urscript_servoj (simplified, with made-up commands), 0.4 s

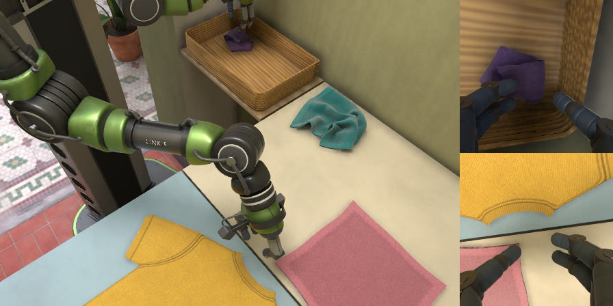R joints -17 7 88 -27 -64 -136, 561 -120 76, 1 -1 -100, -93 37 -2, 35, tips 0 -26 146, 12 25 146, -12 25 147. L joints 59 -16 111 -51 -101 -89, 117 496 84, -19 4 -98, -91 37 19, 42, tips 0 28 146, 12 -31 147, -12 -31 147. Torso joints 746. Base. Camera 683 -412 776, -33 51 -79, 84 54 0
right: servoj([-0.3014, 0.1308, 1.5352, -0.4765, -1.1213, -2.3716])
right: rq_move(185)
right: set_thumb([0.000, -0.026, 0.146])
right: set_index([0.012, 0.025, 0.146])
right: set_middle([-0.012, 0.025, 0.147])
left: servoj([1.0314, -0.2763, 1.9307, -0.8968, -1.7642, -1.5608])
left: rq_move(170)
left: set_thumb([0.000, 0.028, 0.146])
left: set_index([0.012, -0.031, 0.147])
left: set_middle([-0.012, -0.031, 0.147])
set_torso([0.746])
set_base([0.000, 0.000, 0.0000])

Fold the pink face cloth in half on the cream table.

right: servoj([-0.3192, 0.3419, 1.1888, -0.5173, -0.9920, -2.2908])
right: set_middle([-0.012, 0.024, 0.147])
left: servoj([0.8222, -0.3241, 2.1194, -0.8220, -1.8358, -1.7446])
left: rq_move(178)
left: set_index([0.012, -0.027, 0.146])
left: set_middle([-0.012, -0.027, 0.147])
set_base([0.000, 0.000, 0.0001])
